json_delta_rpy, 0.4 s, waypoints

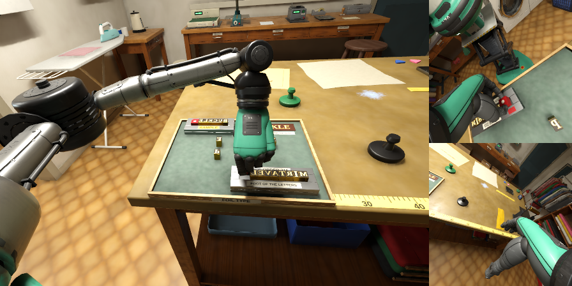R 415 -419 343, 0 0 -100, 100 0 0, 96, tips 15 -12 123, 21 106 124, 4 106 125, -13 107 122, -28 104 102. L 461 140 70, 22 7 -97, 92 33 23, 7, tips 15 -31 124, 16 -61 125, 7 -45 63, -10 -42 56, -22 -42 51. Base. Head 26 31. Camera 150 39 398, 68 38 -63, 43 -90 -7

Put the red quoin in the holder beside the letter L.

{"right": {"position": {"x": 0.0, "y": 0.1, "z": 0.0}}, "left": {"position": {"x": 0.1, "y": -3.6, "z": -10.2}, "rotation": {"roll": -1.2, "pitch": 0.8, "yaw": 1.0}, "grip": 0.00, "thumb": {"thumb_x": 3.0, "thumb_y": -17.0, "thumb_z": -5.0}, "index": {"index_x": 2.0, "index_y": 16.0, "index_z": -5.0}, "middle": {"middle_x": 0.0, "middle_y": 0.0, "middle_z": -0.1}, "ring": {"ring_x": 0.0, "ring_y": -1.0, "ring_z": 0.0}, "little": {"little_x": 0.6, "little_y": 0.4, "little_z": 0.2}}, "base": {"forward": -0.1, "left": 0.0, "turn_left": 0.0}}
